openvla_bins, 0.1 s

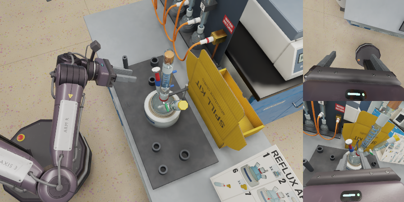R -73 -87 816, 88 8 47, 35 58 -74, 38. L -449 -463 974, -1 45 89, 50 77 -39, 110. Camera 938, 1 -45 -89

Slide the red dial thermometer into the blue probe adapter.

done
